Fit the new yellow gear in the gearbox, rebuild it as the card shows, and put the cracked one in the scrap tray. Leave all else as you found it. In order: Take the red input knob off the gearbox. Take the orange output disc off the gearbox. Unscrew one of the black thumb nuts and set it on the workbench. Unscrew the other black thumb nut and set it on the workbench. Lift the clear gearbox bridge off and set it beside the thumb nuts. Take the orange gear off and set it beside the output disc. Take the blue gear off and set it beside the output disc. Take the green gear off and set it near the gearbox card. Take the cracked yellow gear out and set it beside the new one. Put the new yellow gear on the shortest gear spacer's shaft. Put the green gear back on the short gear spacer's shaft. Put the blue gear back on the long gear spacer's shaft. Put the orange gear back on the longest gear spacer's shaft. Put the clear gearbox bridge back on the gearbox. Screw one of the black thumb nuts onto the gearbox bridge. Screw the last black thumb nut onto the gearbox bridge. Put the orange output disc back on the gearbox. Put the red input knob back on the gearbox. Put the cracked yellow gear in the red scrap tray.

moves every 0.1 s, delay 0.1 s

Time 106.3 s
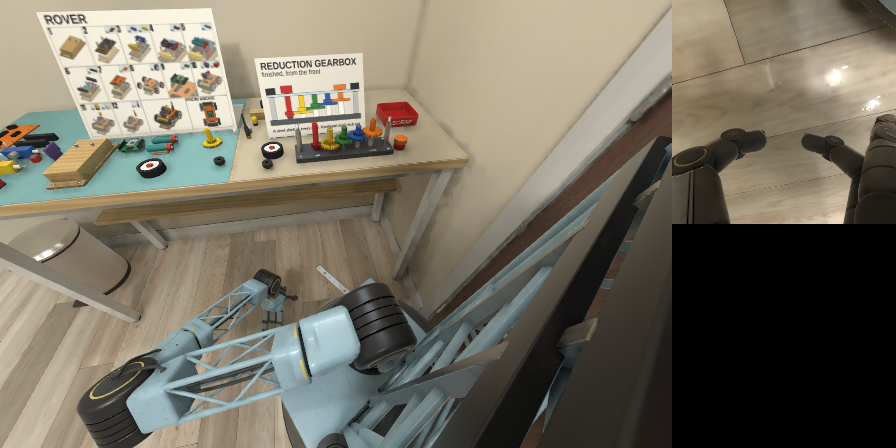C550 R438772343501600499488499401042t500467658i530619662m500531660r470625657e404640251

Ri500503497 B500500485
Ri500503497 B500500484
Ri500506494 B500500483
Ri500507494 B500500483
B500500483
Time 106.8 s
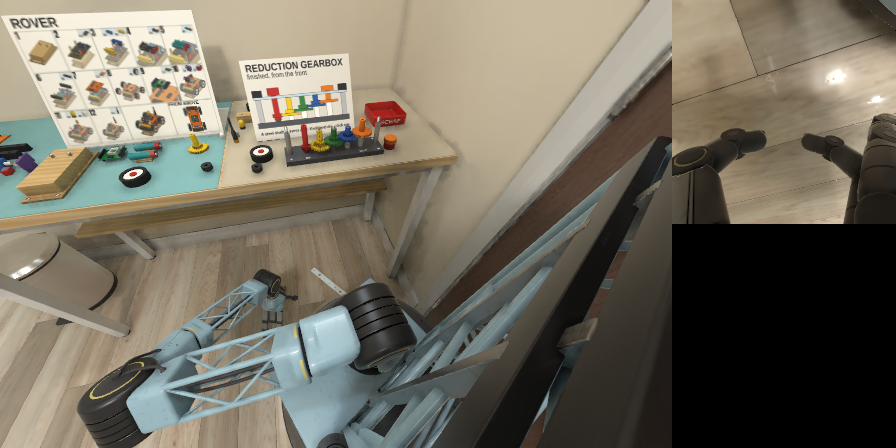C550 R438772343501600499488499401042t500467658i530619662m500531660r470625657e404640251

Ri500505496 B500500482
Ri500503497 B500500482
Ri500501499 B500500482
B500500482
B500500482
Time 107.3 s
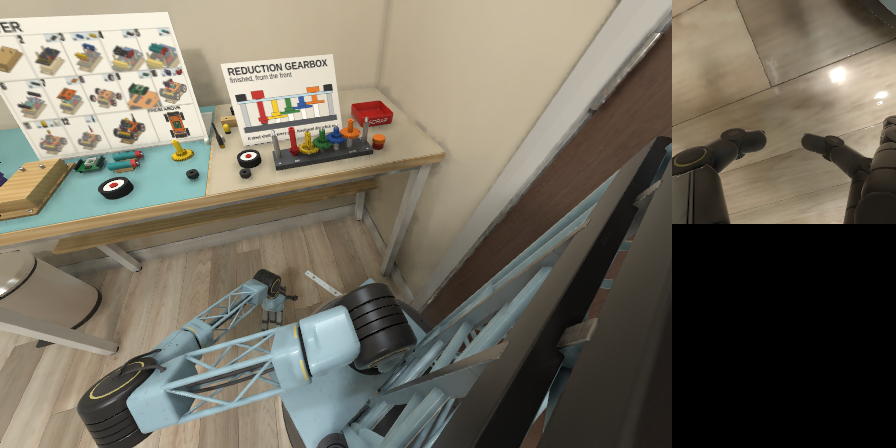C550 R438772343501600499488499401042t500467658i530625657m500531660r470625657e404640251

B500500483
B500500484
B500500484
B500500485
B500500486
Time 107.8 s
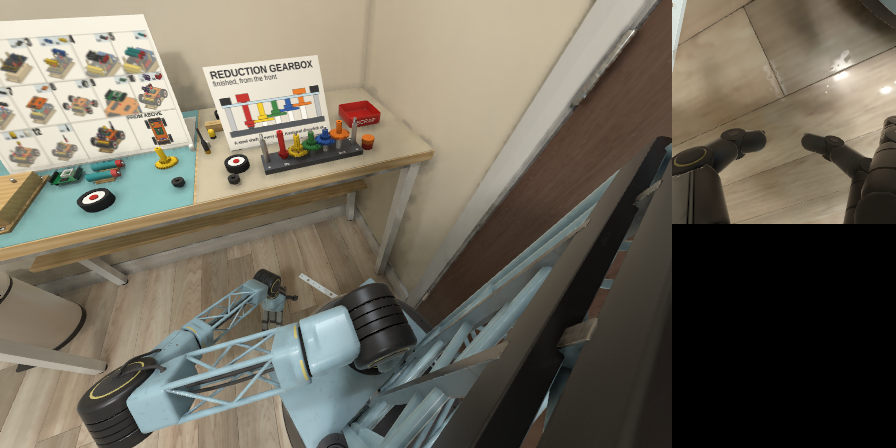C550 R438772343501600499488499401042t500467658i530625657m500531660r470625657e404640251

B500500487
B500500488
B500500490
B500500491
B500500492
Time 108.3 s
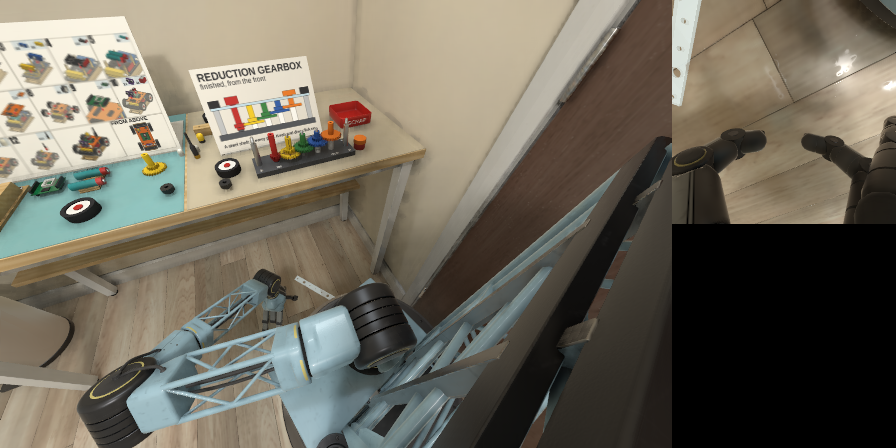C550 R438772343501600499488499401042t500467658i530625657m500531660r470625657e404640251

B500500493
B500500495
hold
B500500499
hold
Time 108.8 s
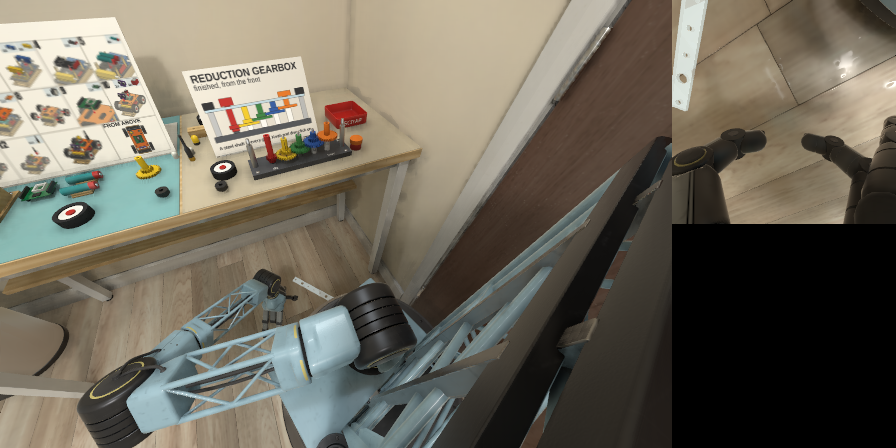C550 R438772343501600499488499401042t500467658i530625657m500531660r470625657e404640251

hold
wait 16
B500500503
B500500512
B500500524
B500500536
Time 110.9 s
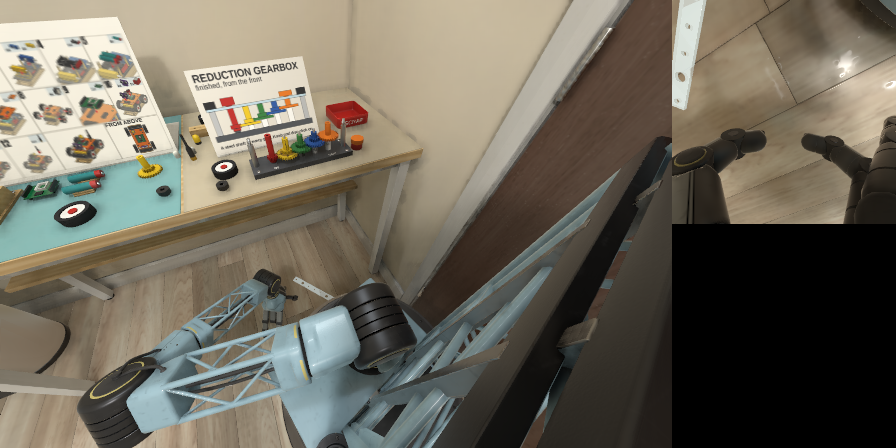C550 R438772343501600499488499401042t500467658i530625657m500531660r470625657e404640250

R499500499 B500500546
B500500555
B500500563
B500500569
B500500572
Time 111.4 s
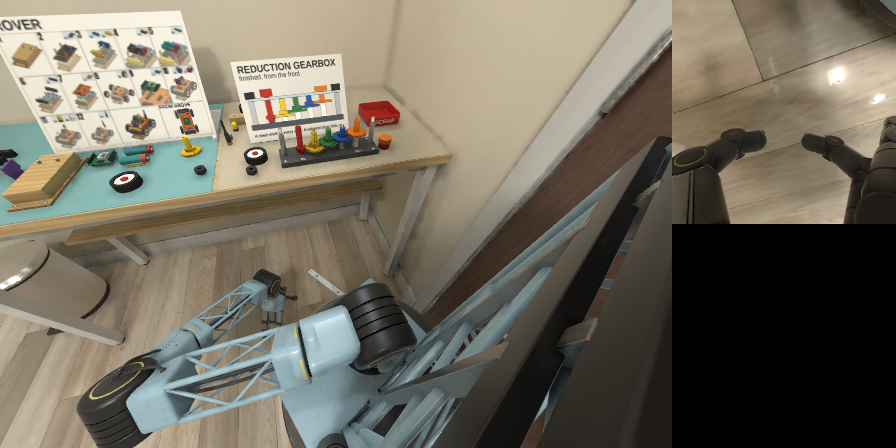C550 R438772343501600499488499401042t500467658i530625657m500531660r470625657e405640247

B500500574
B500500574
B500500571
B500500566
B500500560
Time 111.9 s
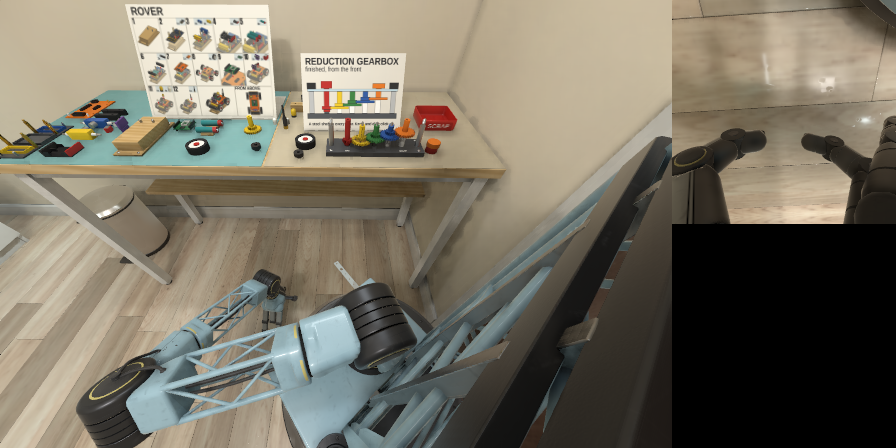C550 R438772343501600499488499401042t500467658i530625657m500531660r470625657e405640248

B500500552
B500500542
B500500531
B500500519
R501500501 B501500507
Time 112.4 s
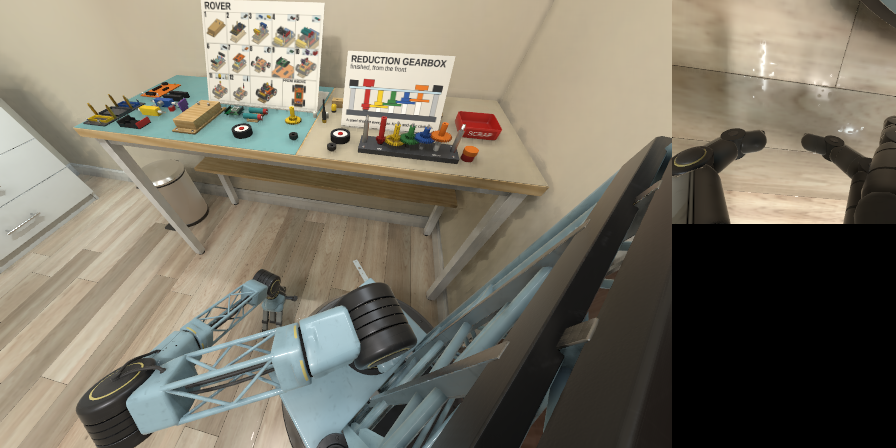C550 R438772343501600499488500401042t500467658i530625657m500532660r470625657e404640250

B510500501
B522500499
B528500499
B522500499
B509500498
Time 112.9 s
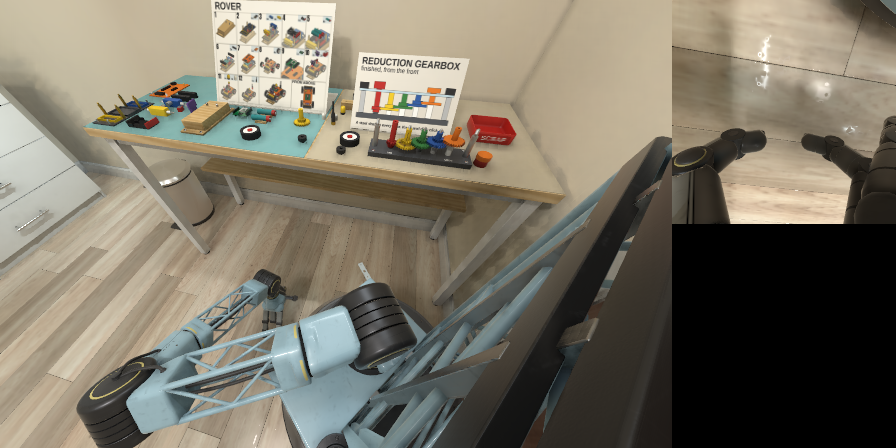C550 R438772343501600499488499401042t500467658i530625657m500532660r470625657e404640252

B501500493
B500500485
B501500475
B500500466
R501500501 B499500457
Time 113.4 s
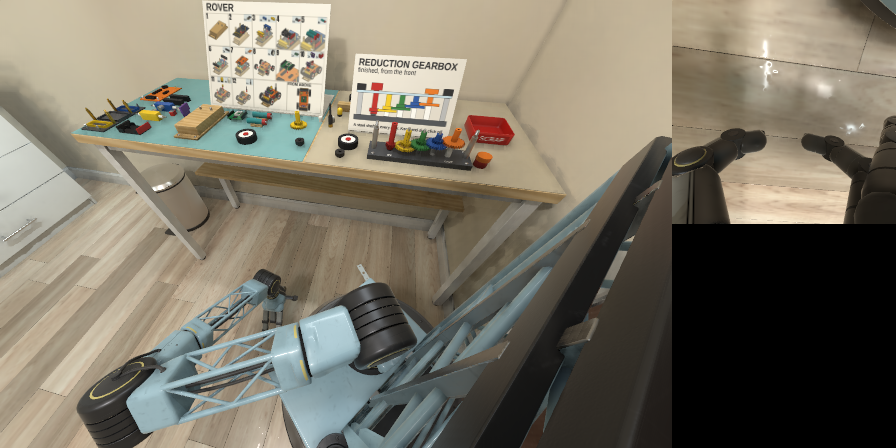C550 R438772343501600499488499401042t500467658i530625657m500532660r470625657e404640253

B499500450
B500500443
B500500437
B500500431
B500500427
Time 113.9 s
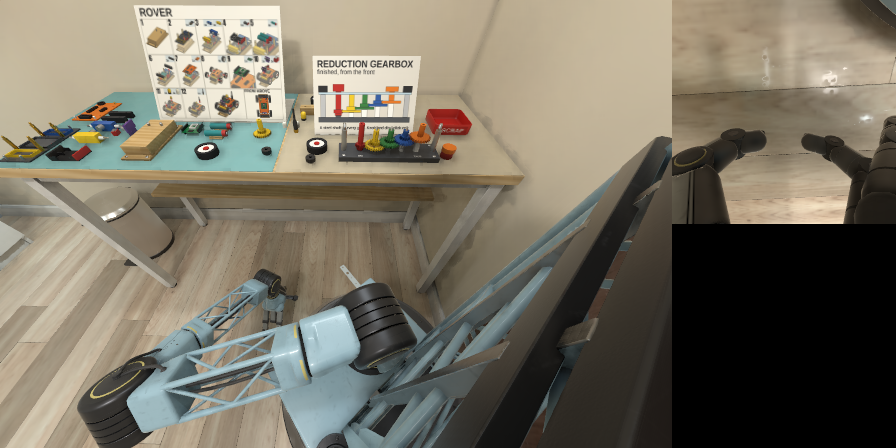C550 R438772343501600499488499401042t500467658i530625657m500532660r470625657e404640255

B500500424
B500500423
B500500422
B500500422
B500500424
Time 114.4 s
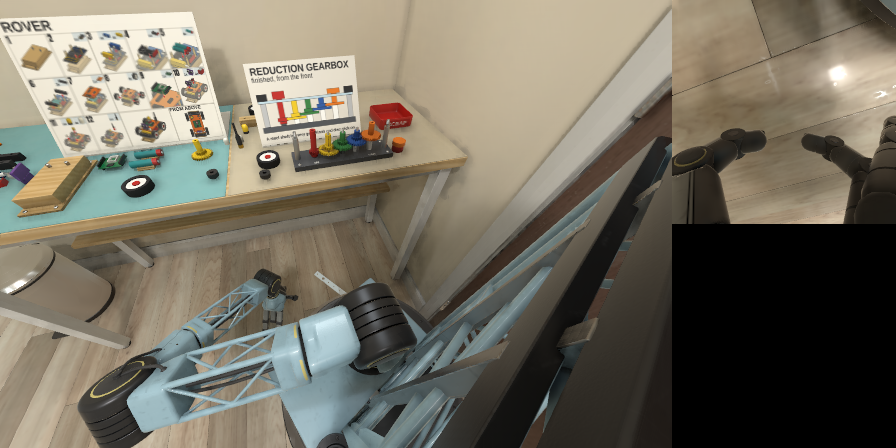C550 R438772343501600499488499401042t500467658i530625657m500532660r470625657e403640255

B500500427
B500500431
B500500436
B500500442
B500500448
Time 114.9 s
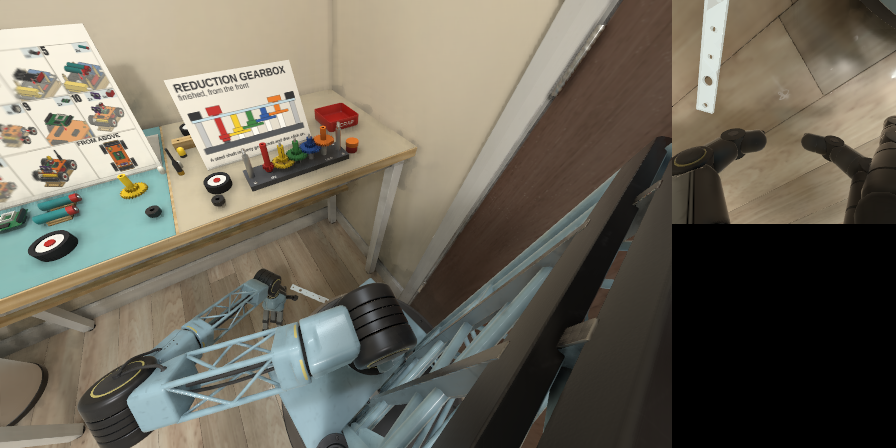C550 R438772343501600499488499401042t500467658i530625657m500532660r470625657e404640254

B500500456
B500500464
B500500473
B500500483
R499499499 B500500492
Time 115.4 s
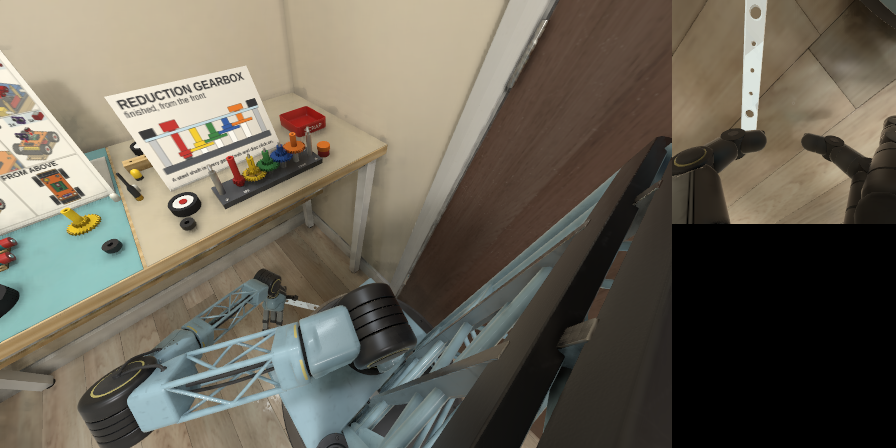C550 R438772343501600499488499401042t500467658i530625657m500532660r470625657e404640252

B496500490
B486500477
R501500501 B476501461
B469501449
B466502445
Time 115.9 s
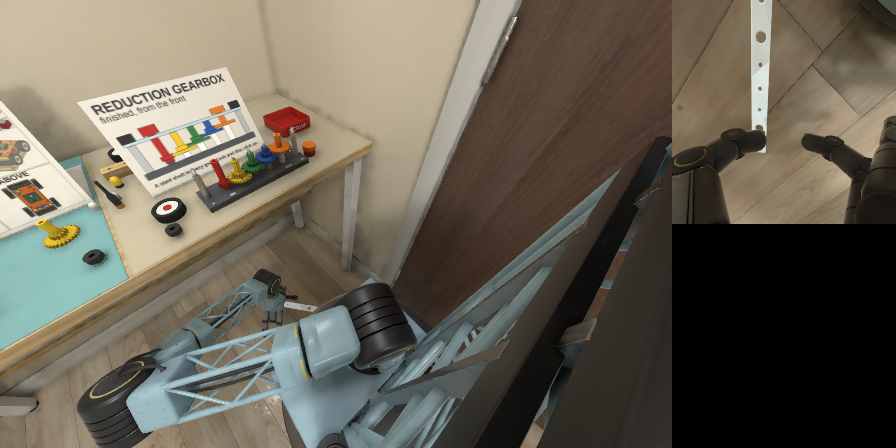C550 R438772343501600499488499401042t500467658i530625657m500532660r470625657e405640252

B468502447
B474501458
B484500476
hold
R499500499
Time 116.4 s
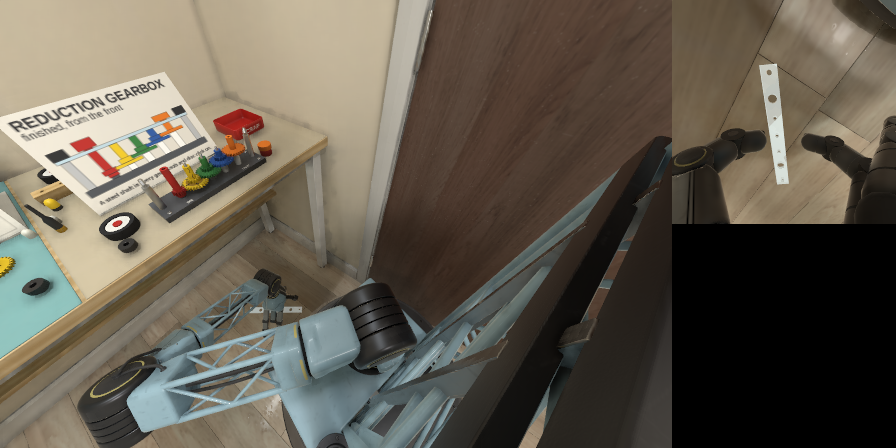C550 R438772343500600499489499401042t500467658i530625657m500532660r470625657e404640251

hold
hold
hold
R493508502500497500500
R486516505500495500500
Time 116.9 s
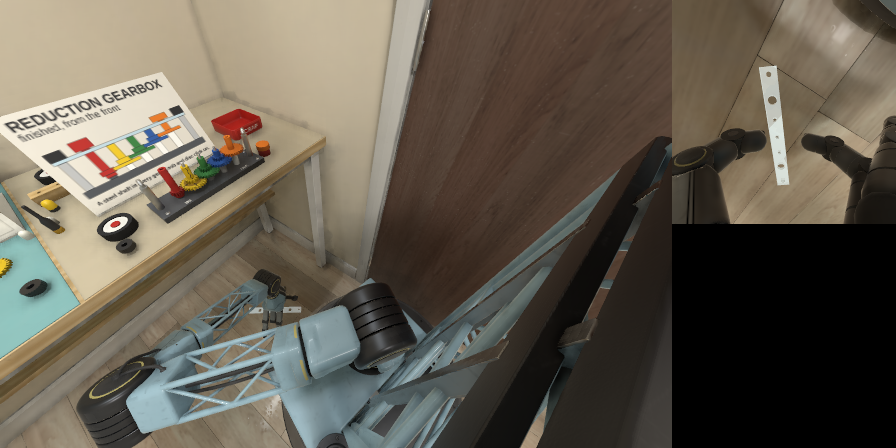C550 R438772343501600499489499401042t500467658i530625657m500532660r470625657e404641251

R483519506500494500500
R482518506500494500500e501514502
R482518505500494501500e502516501
R484518505500494501500
R490511503
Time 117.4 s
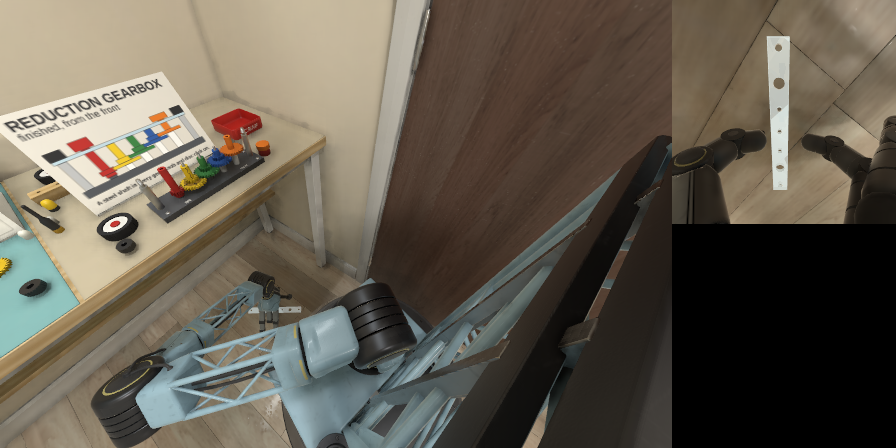C550 R429782346501600499500499400042t500467658i530625657m500532660r470625657e405648253

hold
hold
hold
R500507501
R500514501501499500500
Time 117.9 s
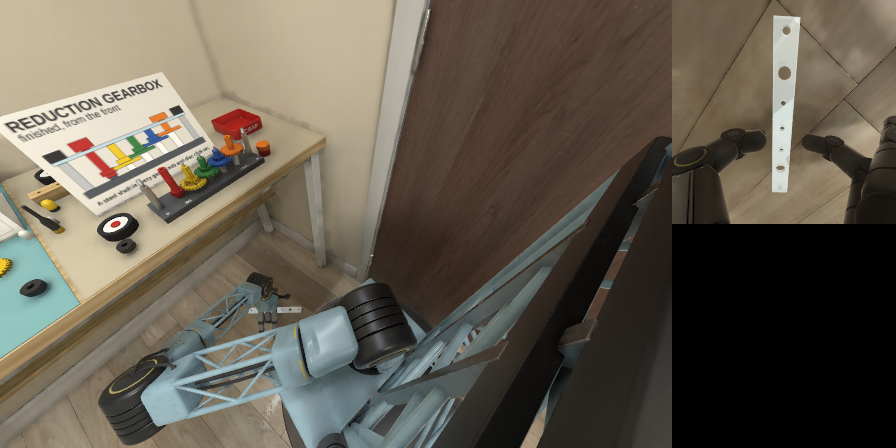C550 R427784346500600499502499400042t500467658i530625657m500532660r470625657e405650254

R501514501e500506505
R500509500e498499508
hold
R500501500
hold
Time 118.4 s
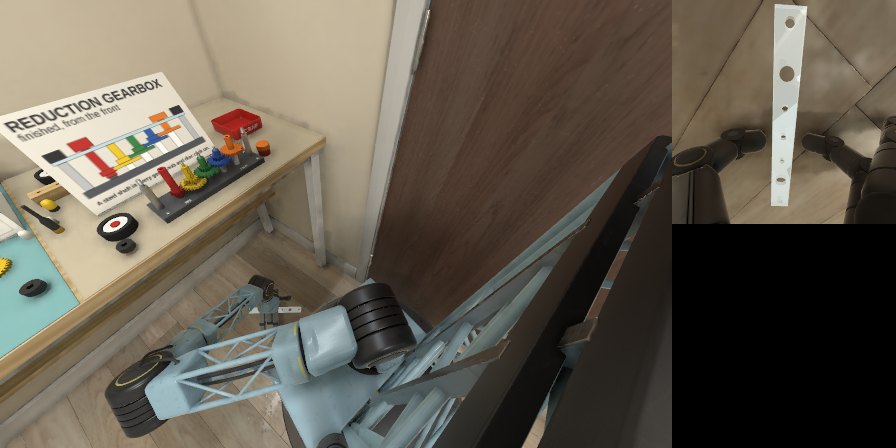C550 R427789346501600500503500400042t500467657i530625657m500531660r470625657e404650256

hold
R500499500
R501498499
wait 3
Rt500504500m500497500
Rt500506500m500496500
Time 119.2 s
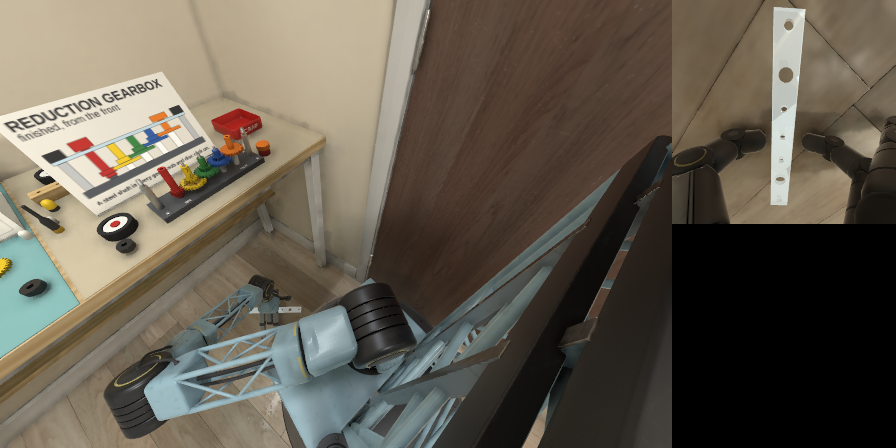C550 R427789346501600500503500400041t500467658i530625657m500531660r470625657e404650256

Rm500496500
Rm500496500
Rt500503500m500496500
Rm500496500
Rt500503500m500496500
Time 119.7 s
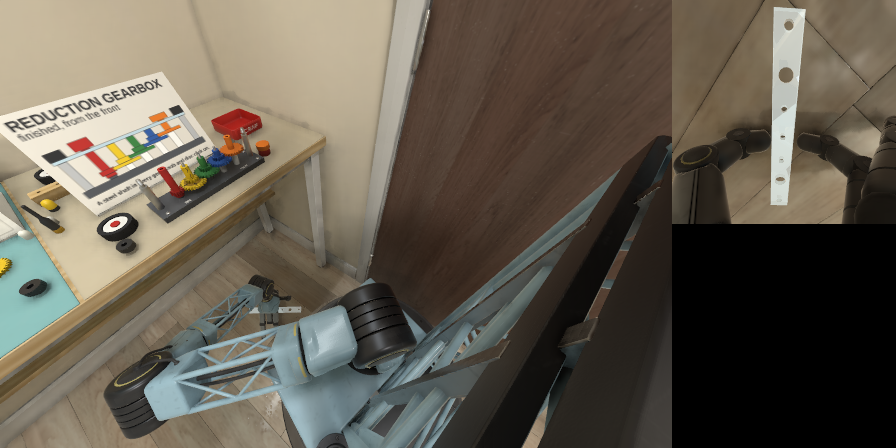C550 R427789346501600500503500400029t500473658i530625657m500525659r470625657e404650256

Rt500503500m500496500
Rt500503500m500496501
Rt500503500m500496501
Rt500499500m500495500
Rt500500499m500497499r500499501
Rt500502498i500497503m500496497r500496504
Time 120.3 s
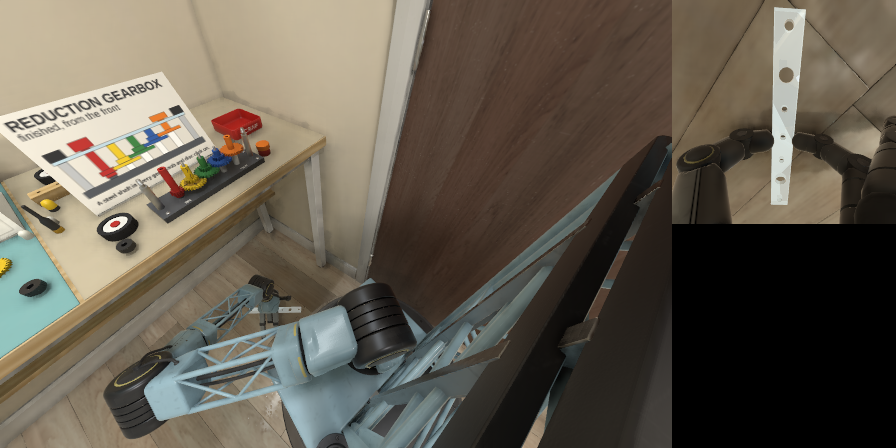C550 R427789346501600500503500400021t500475658i530625657m500519660r470625657e404650256

Rt500504498i500495504m500495497r500493506
Rr500494505
R500499500t500504499i500496503
R500498500t500505498i500494505m500494498r500496503
R500496500i500492506r500495504
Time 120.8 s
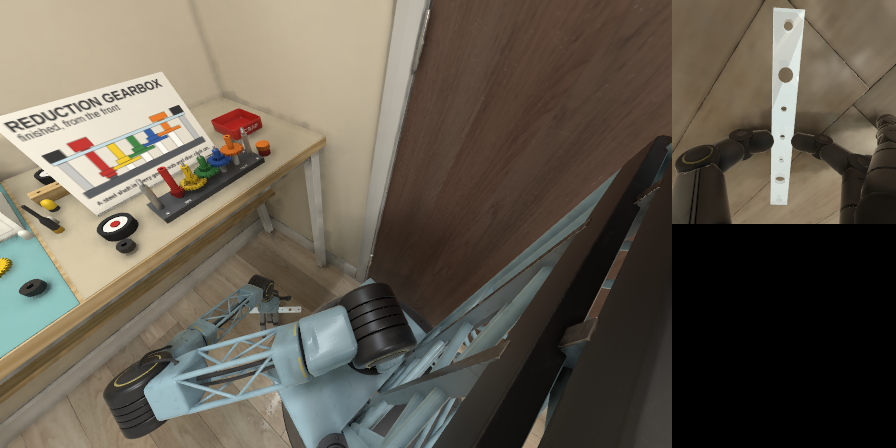C550 R427788346501600500503500400021t500475658i530618662m500519660r470618663e404650256

R500493500t500506498m500492497r500494504
R500489500m500491496r500495504
R501485500t500507497i500495503m500490495r500495503
R500483500i500494503m500489495r500495503
R499486500t500508496i500494504m500488494r500497502
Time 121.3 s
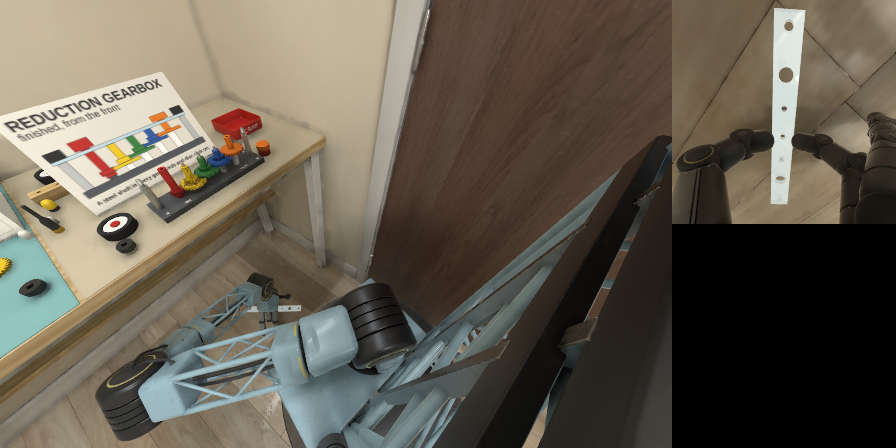C550 R427782346500600500503500400020t500476658i530608669m500519660r470609669e404645255

R500493500i500494503r500495503
Rt500509496i500494503m500487494r500495503e501502498
hold
Rt500510495i500496502m500485493r500496502
Ri500496503m500484492r500495502 B500500502
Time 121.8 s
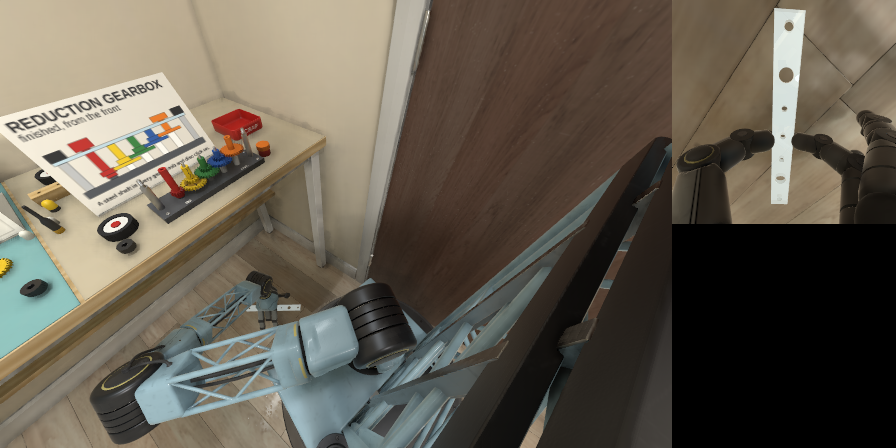C550 R427781346500600500503500400020t500476658i530601673m500519661r470603672e404644254

Ri500495503r500495502 B500500508
Rr500495502 B500500518
Ri500497501r500496502 B500500528
B500500538
R500500499 B500500546
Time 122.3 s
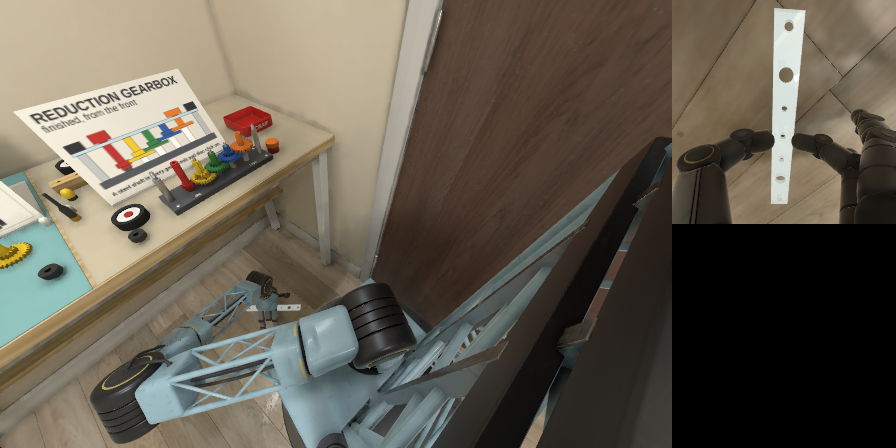C550 R427781346500600500503500400020t500476659i530595676m500519661r470596676e404644254

B500500554
B500500560
R499499500 B500500566
B500500571
B500500575
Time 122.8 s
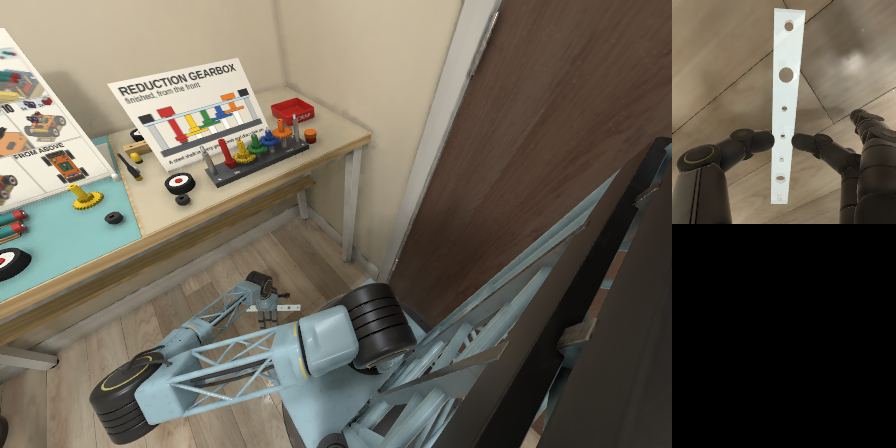C550 R427780346501600500503500400020t500476659i530595676m500519661r470595676e404644254

R500500499 B501500577
B501500577
B500500577
B500500576
B501500573
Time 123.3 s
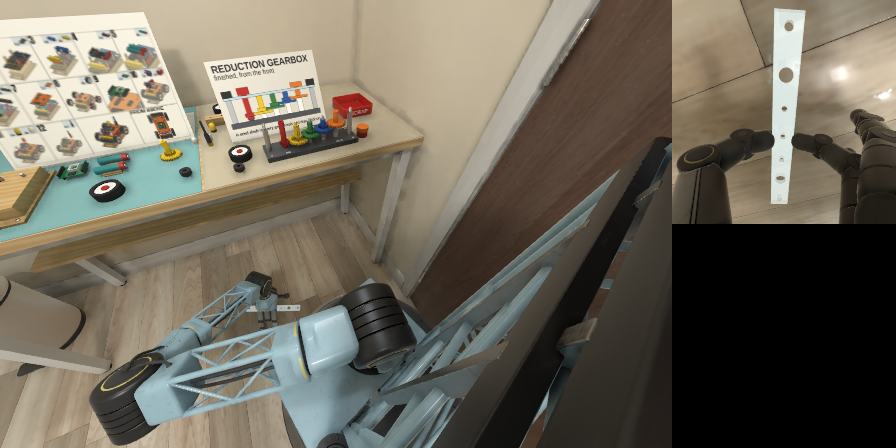C550 R427781346501600500503500400020t500476659i530595676m500519661r470595676e404644254

B501500569
B500500563
B500500557
B500500549
R501500501 B500500541
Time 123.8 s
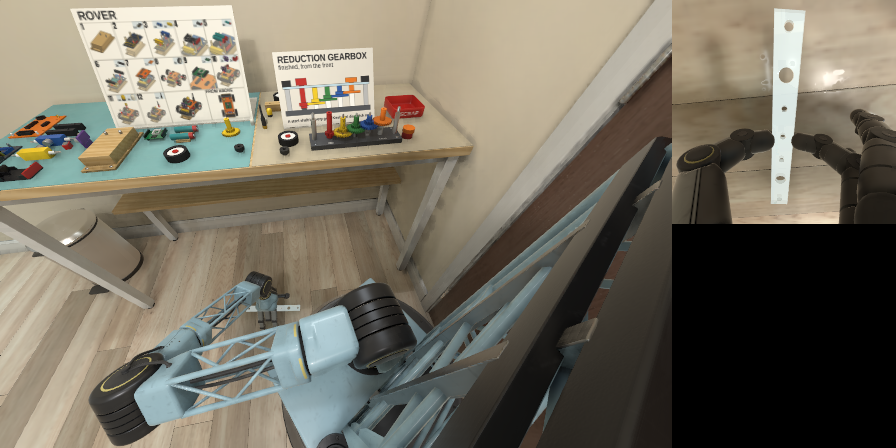C550 R427781346501600500503500400020t500476659i530595676m500519661r470595676e404644254

B500500533
B501500524
B501500513
R500499501
hold
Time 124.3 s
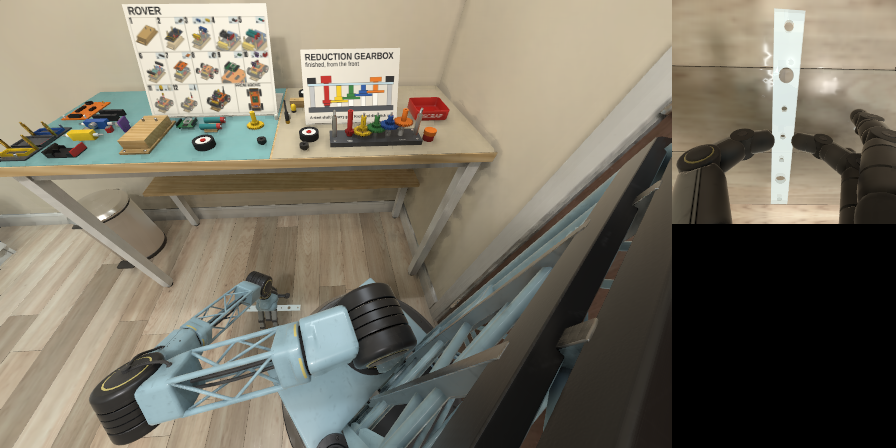C550 R427780346501600500503500400020t500476659i530595676m500519661r470595676e404644254

hold
R500500500
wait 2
R500499500
R500497500
R500494500e500494500
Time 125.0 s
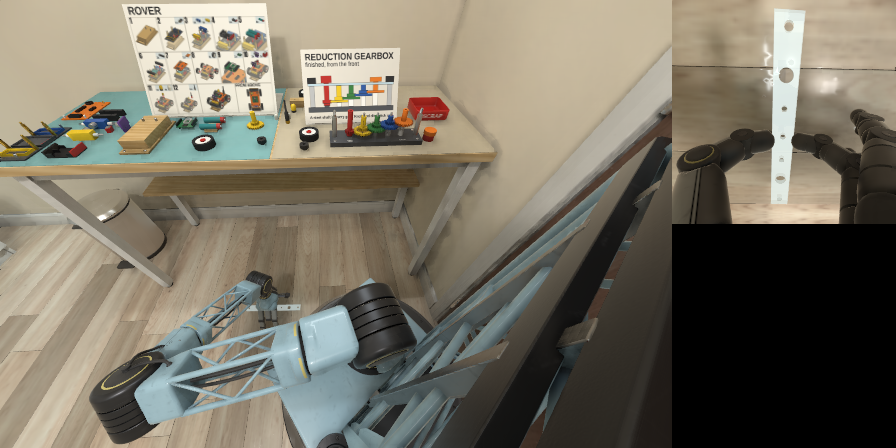C550 R427780346501600500503500400020t500476659i530595676m500519661r470595676e404644254

R500491500e500491500
R500488500e500487500
R500485500e500485500
R500481500e500481500
R500478500e500479500
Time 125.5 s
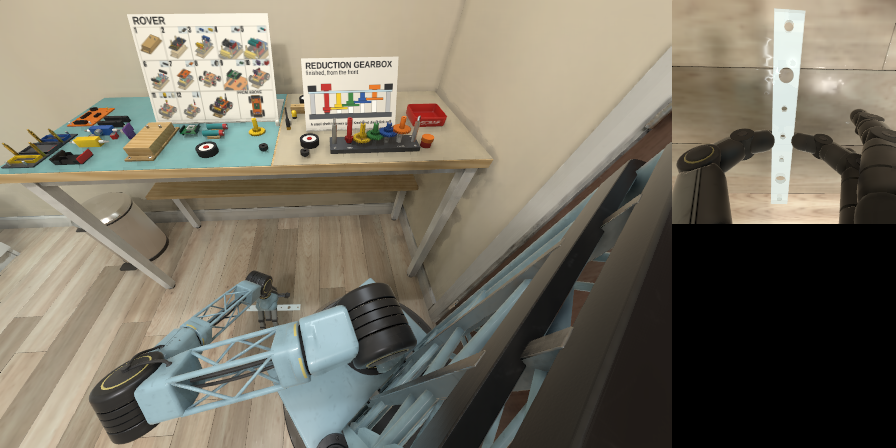C550 R427780346501600500503500400020t500476659i530595676m500519661r470595676e404644254

R500475500e500476500
R500473500e500474499
R500475500e500475500
R500477500e500477500
R500478500e500477500
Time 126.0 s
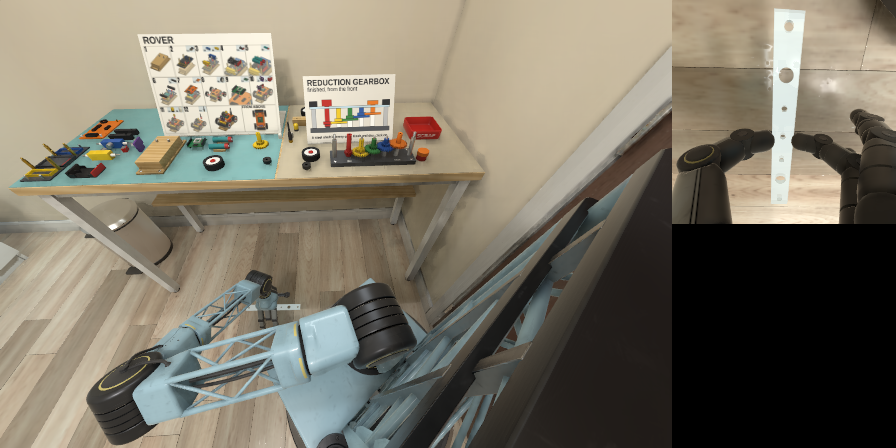C550 R427779346501600500503500400020t500476659i530595676m500519661r470595676e404643254

R499476500e500476500
R500477500e500477500
R500477500e500478500
R500479500e500479500
R500479500e500479500
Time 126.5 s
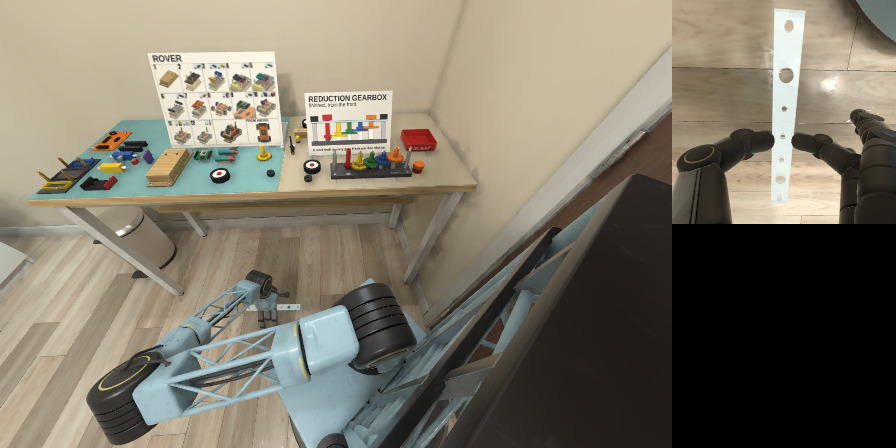C550 R427779346501600500503500400020t500476659i530595676m500519661r470595676e404643254

R500478500e500478500
R500478500e500478500
R500477500e500478500
R500479500e500479500
R500479500e500479500
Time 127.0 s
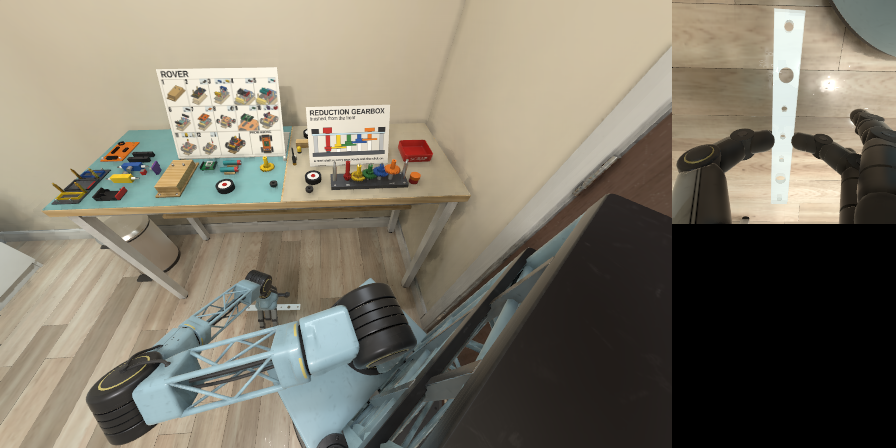C550 R427778346500600500503500400020t500476659i530595676m500519661r470595676e404642254

R500480500e500479500
R500478500e500478500
R500478500e500478500
R500477500e500478500
R500479500e500479500
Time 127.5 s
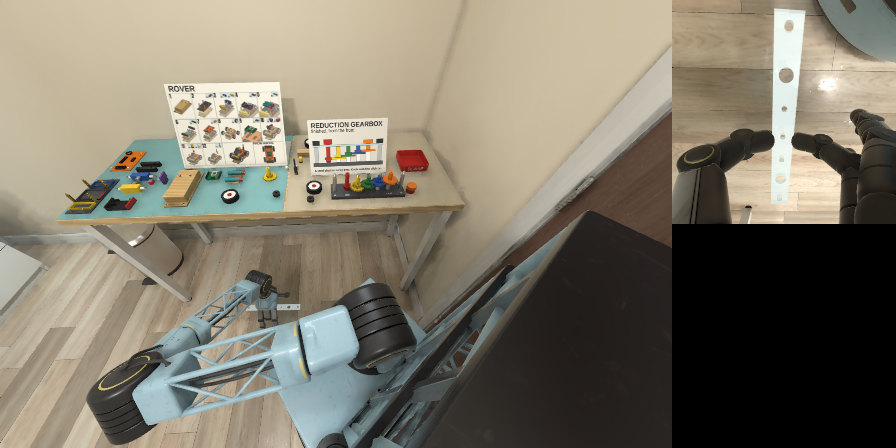C550 R427779346501600500503500400020t500476659i530595676m500519661r470595676e404643254

R500479500e500479500
R500479500e500479500
R500479500e500479500
R500478500e500479500
R500479500e500480500
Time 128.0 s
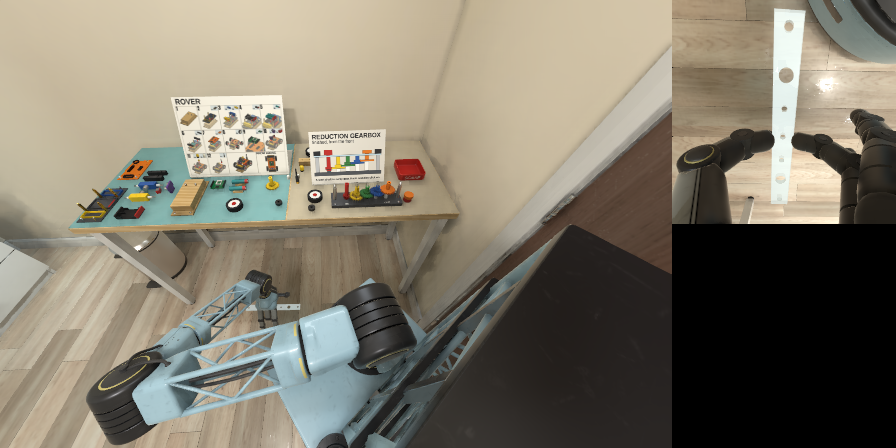C550 R427778346501600500503500400020t500476659i530595676m500519661r470595676e404642254

R500481500e500481500
R500482500e500481500
R500481500e500480500
R500478500e500478500
R500477500e500478500
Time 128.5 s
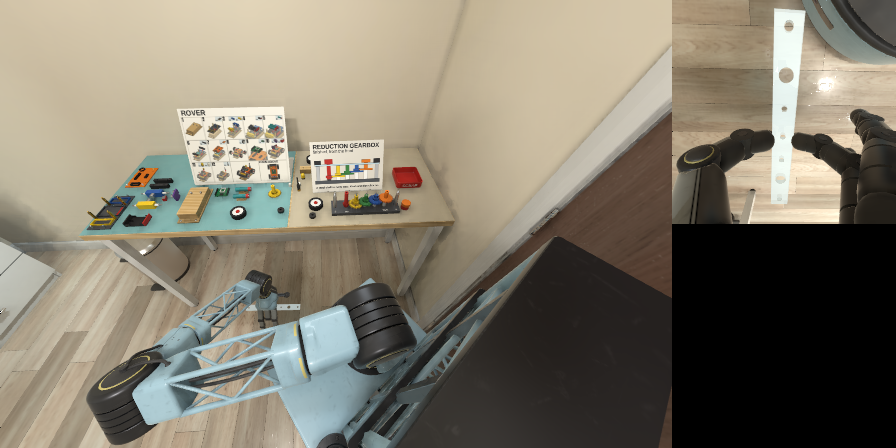C550 R427779346501600500503500400020t500476659i530595676m500519661r470595676e404643254

R500479500e500479500
R500480500e500480500
R500480500e500480500
R500480500e500480500
R500479500e500480500
